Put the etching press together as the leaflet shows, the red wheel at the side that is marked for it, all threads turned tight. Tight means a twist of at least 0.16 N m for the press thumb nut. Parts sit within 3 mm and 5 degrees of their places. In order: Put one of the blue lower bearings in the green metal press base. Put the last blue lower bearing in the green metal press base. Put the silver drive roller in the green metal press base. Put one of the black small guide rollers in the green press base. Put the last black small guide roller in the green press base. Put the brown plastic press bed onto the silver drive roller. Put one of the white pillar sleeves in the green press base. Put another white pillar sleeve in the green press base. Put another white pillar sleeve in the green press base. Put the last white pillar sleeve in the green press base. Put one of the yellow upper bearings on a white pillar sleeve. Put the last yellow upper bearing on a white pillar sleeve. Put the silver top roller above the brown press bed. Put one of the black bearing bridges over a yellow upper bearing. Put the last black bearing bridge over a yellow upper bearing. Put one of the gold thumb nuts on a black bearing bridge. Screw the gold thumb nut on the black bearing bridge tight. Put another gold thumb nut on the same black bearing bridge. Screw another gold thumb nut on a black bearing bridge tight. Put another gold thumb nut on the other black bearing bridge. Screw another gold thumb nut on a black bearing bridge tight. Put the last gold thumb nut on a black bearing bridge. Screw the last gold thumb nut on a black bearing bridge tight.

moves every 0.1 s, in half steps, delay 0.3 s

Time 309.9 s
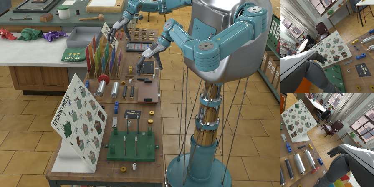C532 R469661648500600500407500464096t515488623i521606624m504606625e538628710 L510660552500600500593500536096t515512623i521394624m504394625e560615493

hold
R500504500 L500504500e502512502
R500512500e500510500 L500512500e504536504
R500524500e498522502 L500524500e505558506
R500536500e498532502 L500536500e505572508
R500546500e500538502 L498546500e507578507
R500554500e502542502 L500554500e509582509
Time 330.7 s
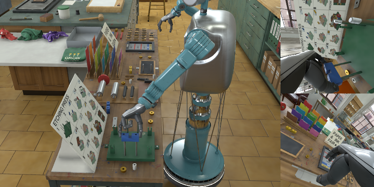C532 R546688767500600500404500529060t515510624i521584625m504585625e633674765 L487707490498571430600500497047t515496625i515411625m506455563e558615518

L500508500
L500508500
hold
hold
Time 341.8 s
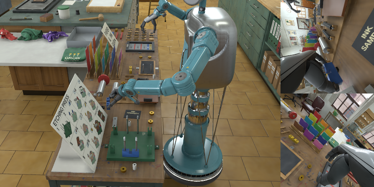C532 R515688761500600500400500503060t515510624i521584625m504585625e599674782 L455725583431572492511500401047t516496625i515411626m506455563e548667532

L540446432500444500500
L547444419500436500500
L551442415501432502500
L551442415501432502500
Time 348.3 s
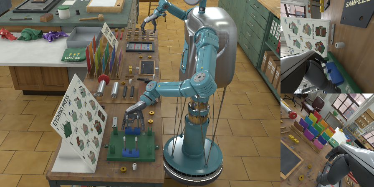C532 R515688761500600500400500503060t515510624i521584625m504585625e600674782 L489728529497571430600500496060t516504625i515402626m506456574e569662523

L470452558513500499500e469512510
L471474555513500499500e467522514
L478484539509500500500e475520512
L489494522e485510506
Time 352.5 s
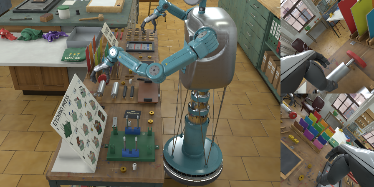C532 R515688761500600500400500503060t515510624i521584625m504585625e599674782 L439718629501600500600499496058t515489625i524417625m507417625e520681582

hold
L499510507
L498522517
L498534522501500502500
L500538516t500497500i500503500m500503500
L499538507t500492500i500508500m500508500
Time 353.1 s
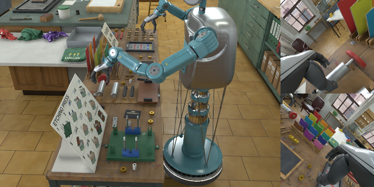C532 R515688761500600500400500503060t515510624i521584625m504585625e599674782 L439720629501600500600499496058t515489625i524417625m507417625e520681583

L499532503t500488500i500512500m500512500
L501520502t500489500i500512500m500512500
Li500504500m500507500
Lt501494498i500503499m500502499
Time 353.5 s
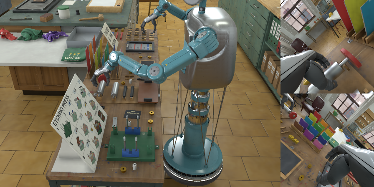C532 R515688761500600500400500503060t515510624i521584625m504585625e599674782 L439727632500600500600500496048t515485625i524422626m507422625e521683586

Lt502482495i499508498m499507497
Lt503472491i498514496m499513495
Lt502473492
Lt502472491i498517496m500515495
Li499516496
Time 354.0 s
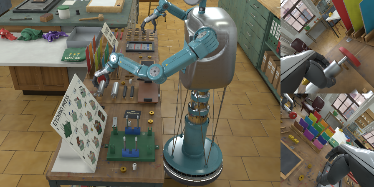C532 R515688761500600500400500503060t515510624i521584625m504585625e599674782 L439729632500600500600500496035t515478624i524428625m506428625e522684587

hold
hold
L500482500e493488492
L500460500
L499432498
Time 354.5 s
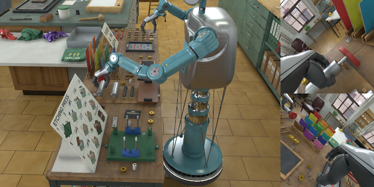C532 R515688761500600500400500503060t515510624i521584625m504585625e599674782 L439729632500600500600500496034t515477624i524429625m507429625e522684586

L503414494
L508394477
L517388456
L528402432
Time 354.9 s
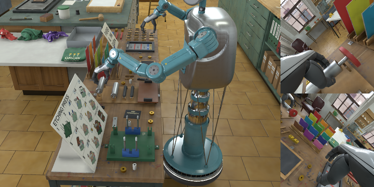C532 R515688761500600500400500503060t515510624i521584625m504585625e599674782 L439720632500600500600500496034t515477624i524429625m507428625e520682585

L538424412
L543446396
L548462389e541492404
L549468386e550490404
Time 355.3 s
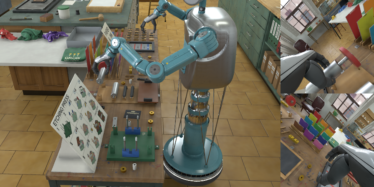C532 R515688761500600500400500503060t515510624i521584625m504585625e600674782 L444700621499600500600501496034t515477624i524429625m507428625e519676576

L548470384e554488408
L548472384e560484414
L549472386e566480417
L549470386e569472423
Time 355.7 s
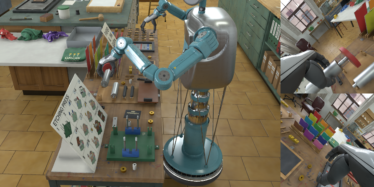C532 R515688761500600500400500503060t515510624i521584625m504585625e600674782 L453692598499600500600501496034t515477624i524429625m507428625e527675556

L549470386e575466429
L547470387t504472491e578460434
L547470387
L549472386
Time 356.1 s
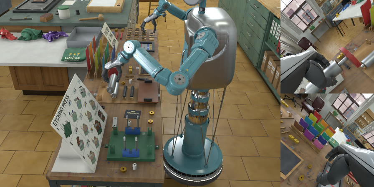C532 R515688761500600500400500503060t515510624i521584625m504585625e599674782 L464687573499600500600501496034t515477624i524429625m507428625e541671538

L548472389
L541476404
L534478422
L530482431499500498500e566366484
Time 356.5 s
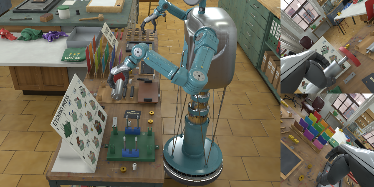C532 R515688761500600500400500503060t515510624i521584625m504585625e599674782 L474681549500600500600500496034t516478624i524429625m507429625e559661525

L535492419e563350497
L543506401
L539542405
L528582432500498500500
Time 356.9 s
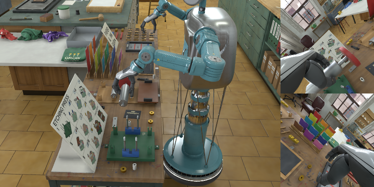C532 R515688761500600500400500503060t515510624i521584625m504585625e599674782 L481678532501600500600499495034t516478624i524429625m507429625e574641519

L516610463
L507616487
L503612501
L501602502
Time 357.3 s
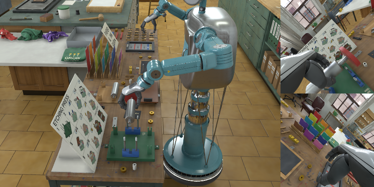C532 R515688761500600500400500503060t515510624i521584625m504585625e600674782 L488691515500600500600500496034t516478624i524429625m507429625e582628520

L501580502
L501554502
L501526502
hold
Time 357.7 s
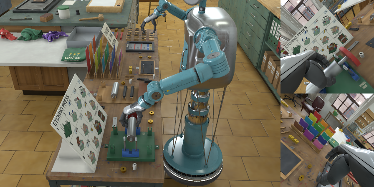C532 R515688761500600500400500503060t515510624i521584625m504585625e600674782 L489715514501600500600499496034t516478624i524429625m507429625e578637519

hold
hold
hold
hold
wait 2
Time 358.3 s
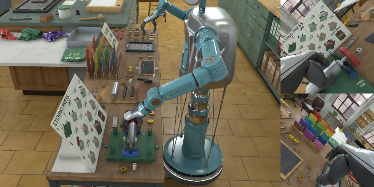C532 R515688761500600500400500503060t515510624i521584625m504585625e600674782 L489720514500600500600500496034t516478624i524429625m507429625e577641519

Lt501471491
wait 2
L498498501
L496502500501502502500
L498504501
L500506500
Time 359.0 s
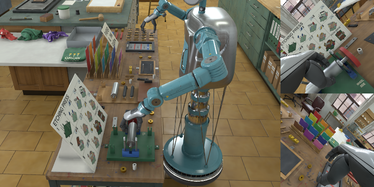C532 R515688761500600500400500503060t515510624i521584625m504585625e600674782 L489720514500600500600500496034t515478624i524429625m507429625e577641519

L500506500
L500506500
L501502502
hold
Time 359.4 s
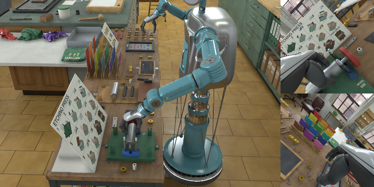C532 R515688761500600500400500503060t515510624i521584625m504585625e600674782 L488722514500600501600500496034t515478624i524429625m507429625e576642519

L501496502
hold
L500496500
hold
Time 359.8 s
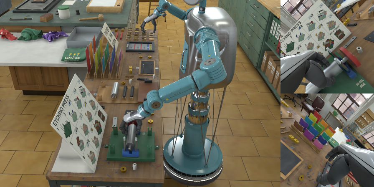C532 R515688761500600500400500503060t515510624i521584625m504585625e600674782 L488723514500600501600500496034t515478624i524429625m507429625e576643519

hold
L500498500500498500500
L500502500500496500500t503471491
L502506499
L503508501
L500506500
L500506500
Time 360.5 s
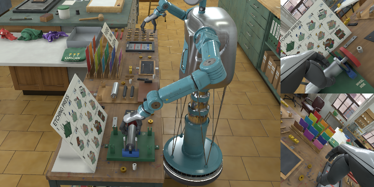C532 R515688761500600500400500503060t515510624i521584625m504585625e600674782 L488724514500600501600500497034t515478624i524429625m507429625e576644519

hold
L501498502
hold
hold
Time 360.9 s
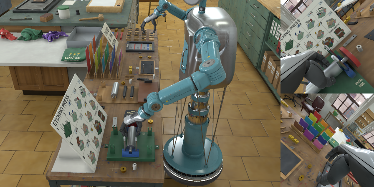C532 R515688761500600500400500503060t515510624i521584625m504585625e600674782 L488726514500600501600500497034t515478624i524429625m507429625e575645519

hold
L500502500
L500512500t503478494i498512497m499511496
L500512500t501492499i499504499m500504499
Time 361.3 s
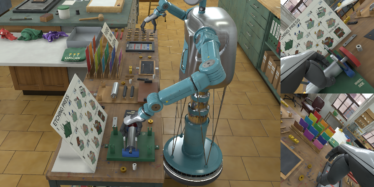C532 R515688761500600500400500503060t515510624i521584625m504585625e600674782 L488727514500600501600500497034t515478624i524429625m507429625e575645519

Lt500501500i500499500m500499500
Lt500501500
Lt500501500i500498500m500498500
Lt500501500i500498500m500498500
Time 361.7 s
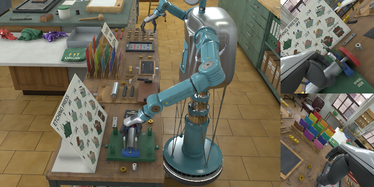C532 R515688761500600500400500503060t515510624i521584625m504585625e600674782 L488729514500600501600500497035t515478624i524429625m507429625e575647519

Lt500506500i500494500m500494500
Lt500506500i500494500m500494500
Li500496500
Lt500501500
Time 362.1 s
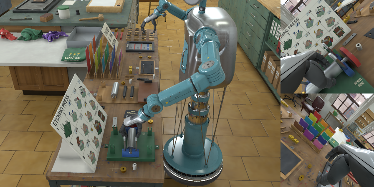C532 R515688761500600500400500503060t515510624i521584625m504585625e600674782 L488728514500600501600500497040t515481625i524426625m507426625e575646519

hold
Lm499500500
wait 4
L500502500
hold
hold
hold
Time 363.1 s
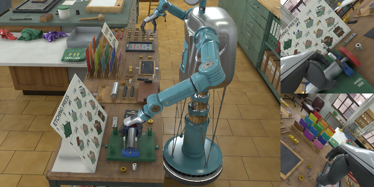C532 R515688761500600500400500503060t515510624i521584625m504585625e600674782 L488729514500600501600500497050t515486625i524421625m506420625e575646519

L500480500
L500456500
L500428500
L501406502
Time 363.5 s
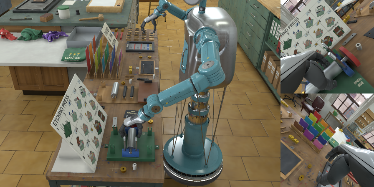C532 R515688761500600500400500503060t515510624i521584625m504585625e600674782 L488729514500600501600500497050t515486625i524421625m506420625e575647519

L502388508
L500384521500500500500t500497500i500503500m500503500
L501404555t500491500i500508500m500508500
L498434588501500502500t500497500i500501500m500501500
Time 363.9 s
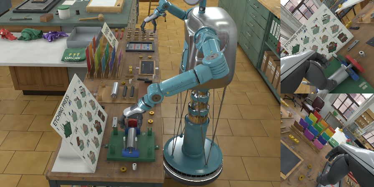C532 R515688761500600500400500503060t515510624i521584625m504585625e600674782 L488712514500600500600500497050t515486625i524421625m506420625e578638519

L498480611499500503500t501488498i499505500m500505499
L496514621499500503500t500497500i500504500m500504500
L497536623502500503500t500497500
L496540621t499499500i500504500m500504500
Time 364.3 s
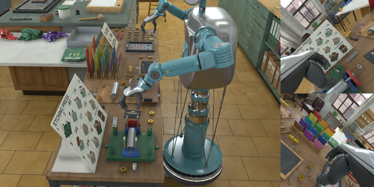C532 R515688761500600500400500503060t515510624i521584625m504585625e600674782 L488694528499600500600501497040t515480625i524425625m506424625e582627520

L496540621502500503500t500491498i500505499m500504499
L496538621t500499500i500502500m500502500
L496538621500502504500t500495499i500503499m500503499
L496540621t500503501i500499501m500500501
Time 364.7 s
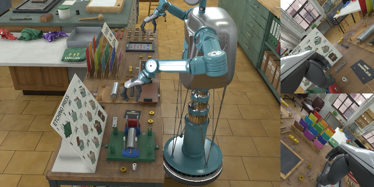C532 R515688761500600500400500503060t515510624i521584625m504585625e600674782 L488701554497600500600503497029t515475624i524431625m506430625e577635519

L496540621499500503500t500503501e434622555
L497540623499500503500
L497540623500500504500
L498540620
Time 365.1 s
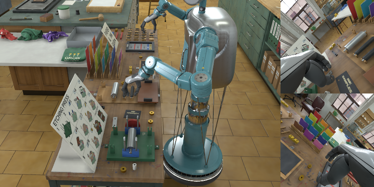C532 R515688761500600500400500503060t515510624i521584625m504585625e599674782 L487711583494600500600506497026t515473624i524432626m506432625e563670527

L499538613501502502500
L499534601501502502500
L499526576
L500518553499500503500
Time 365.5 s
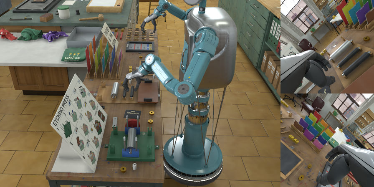C532 R515688761500600500400500503060t515510624i521584625m504585625e599674782 L486718605492600500600508497028t515474624i524432626m506432626e553686541

L499508528
hold
hold
hold
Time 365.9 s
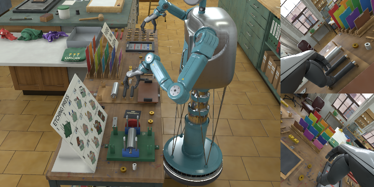C532 R515688761500600500400500503060t515510624i521584625m504585625e599674782 L486723620491600500600509497028t515474625i524432626m506432626e547695555

hold
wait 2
L501514506
L502526515502502499500
L503536517
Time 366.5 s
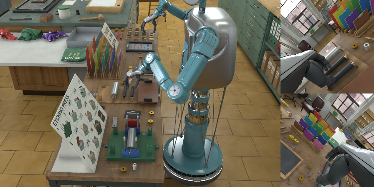C532 R515688761500600500400500503060t515510624i521584625m504585625e599674782 L486723621491600500599509497028t515474625i524432626m506432626e547696556

L502540515t500497500i500504500m500504500e506508506
L500538509t500494500i500507500m500506500
L499532503m500506500
L500520500t500495500i500507500m500506500
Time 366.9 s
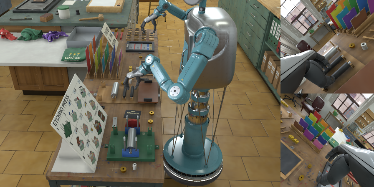C532 R515688761500600500400500503060t515510624i521584625m504585625e599674782 L486727623491600501600509496028t515474625i524432626m506432626e548698557

Lt500499499i500502499m500501499
Lt500492498i499505498m500503498
Lt501485495i499507497m500506497
Lt502481494i498509497m500508497
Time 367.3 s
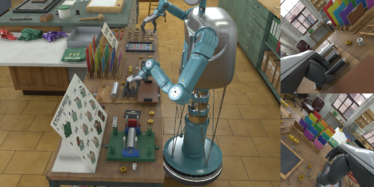C532 R515688761500600500400500503060t515510624i521584625m504585625e599674782 L486734624491600501599509496017t515470625i524438626m506438626e549699558

hold
Li498510497
hold
hold
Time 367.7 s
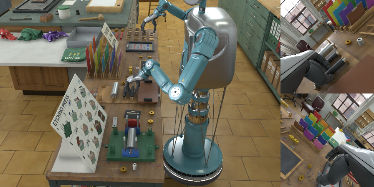C532 R515688761500600500400500503060t515510624i521584625m504585625e599674782 L486734624491600501600509496015t515469624i524439625m506439625e549699558

L500480500
L500458500
L499436494
L497422481
L491426446
L484440408
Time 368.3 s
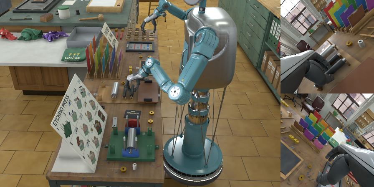C532 R515688761500600500400500503060t515510624i521584625m504585625e599674782 L486728624491600501600509496015t515469624i523439626m506439625e547697558

L480462385e532438409
L479478376
L479488372
L479488372
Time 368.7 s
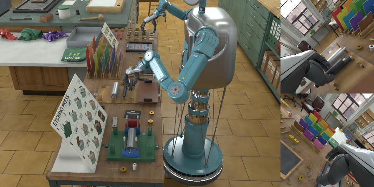C532 R515688761500600500400500503060t515510624i521584625m504585625e599674782 L484715613491600501599509496015t515469624i523439626m507439625e547691550

L479488372
L478488373
L478488373500498500500
L479488372
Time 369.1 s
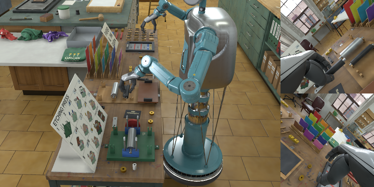C532 R515688761500600500400500503060t515510624i521584625m504585625e599674782 L479711583491600501599509495015t515469624i523439626m507439625e561672528

L480488374
L478488375
L478488373
L479488372
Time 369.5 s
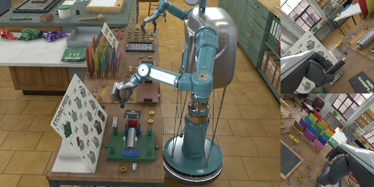C532 R515688761500600500400500503060t515510624i521584625m504585625e599674782 L475709559491600501600509496015t515469624i523439626m507439625e568660523

L480490374
L480498378
L483528400
L487558427
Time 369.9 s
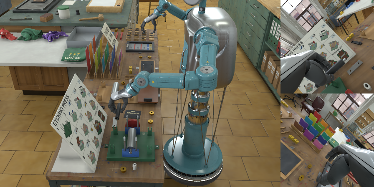C532 R515688761500600500400500503060t515510624i521584625m504585625e599674782 L470706528491600501600509497015t515469624i523439626m507439625e570654521

L494566460
L497552486
L501530497
hold
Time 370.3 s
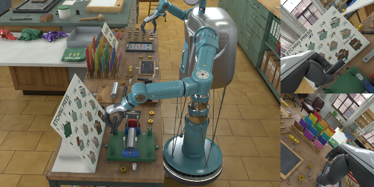C532 R515688761500600500400500503060t515510624i521584625m504585625e599674782 L467712510491600502600509496015t515469624i523439626m507439625e565661524

hold
hold
hold
hold
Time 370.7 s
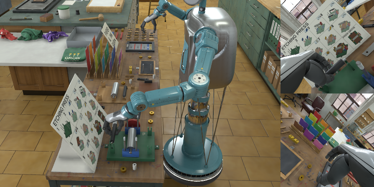C532 R515688761500600500400500503060t515510624i521584625m504585625e599674782 L467719508491600501600509496015t515469624i523439626m507439625e563665525

hold
L498502501
L498504501
L498510501
L500514500
L501518502
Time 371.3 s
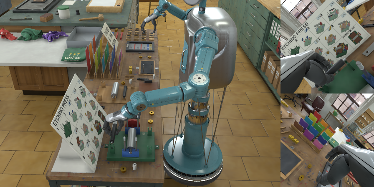C532 R515688761500600500400500503060t515510624i521584625m504585625e599674782 L467719509491600501600509496015t515469624i523439626m507439625e563665525

L501516502
L500510500
hold
L500500500
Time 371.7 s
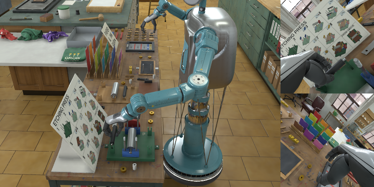C532 R515688761500600500400500503060t515510624i521584625m504585625e599674782 L467723509491600501600509496015t515469624i523439626m507439625e563667526

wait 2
L500512500
L500524500t502486496i499507498m499506498
L500522500t501495499i500502499m500502499
Lt500501500i500499500m500499500
